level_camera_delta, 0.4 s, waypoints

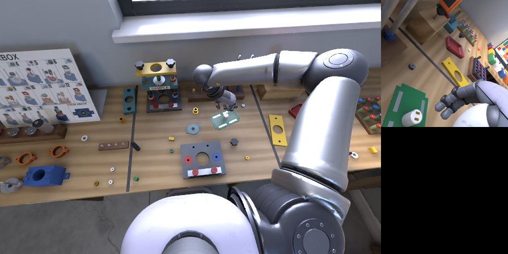R 138 515 352, 0 100 -1, 100 0 -6, 27, tips 13 20 104, 20 60 106, 5 59 105, -9 34 56. Base. Head -6 63. Camera 614, 0 89 45, 100 0 0

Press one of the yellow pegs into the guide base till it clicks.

R466490539501420500501t500500500i500500499m500500500r500500500 B500500500 E500499
